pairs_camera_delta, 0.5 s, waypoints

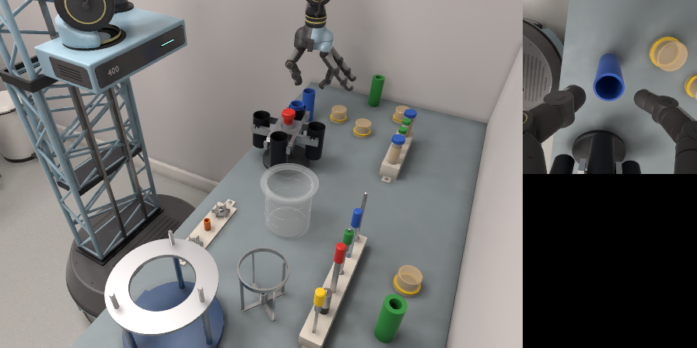R 154 -293 1274, 0 76 65, 96 18 -21, 52, tips 0 -38 176, 30 125 157, 0 37 179, -30 122 159. Base. Camera 746, 0 -76 -65

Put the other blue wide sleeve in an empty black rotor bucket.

position x=+0 y=+21 z=+19 rotation rx=+0.0 ry=+0.0 rz=+0.0 grip=-11 thumb thumb_x=+0 thumb_y=+5 thumb_z=+0 index index_x=+0 index_y=-1 index_z=+0 middle middle_x=+0 middle_y=-6 middle_z=+0 ring ring_x=+0 ring_y=+3 ring_z=-3 | base forward=+0 left=+0 turn_left=+0.0
